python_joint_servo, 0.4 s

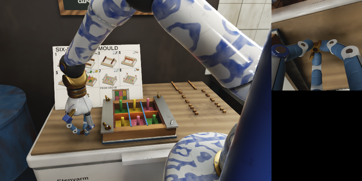R joints -64 45 -12 91 12 45 0, 349 426 905, 0 0 -100, 68 74 0, 13, tips 0 -15 147, 10 7 147, -13 8 147. Torso joints 586. Base. Camera -184 301 1336, 88 -11 -46, -12 -99 1
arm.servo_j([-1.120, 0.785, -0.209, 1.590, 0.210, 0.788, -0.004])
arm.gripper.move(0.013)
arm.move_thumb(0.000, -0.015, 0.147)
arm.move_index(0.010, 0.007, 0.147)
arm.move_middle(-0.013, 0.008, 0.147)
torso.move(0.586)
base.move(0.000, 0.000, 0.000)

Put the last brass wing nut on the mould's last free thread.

arm.servo_j([-1.016, 0.656, -0.127, 1.650, 0.101, 0.841, -0.356])
arm.gripper.move(0.000)
arm.move_thumb(0.000, -0.010, 0.145)
arm.move_index(0.008, 0.005, 0.145)
arm.move_middle(-0.008, 0.003, 0.144)
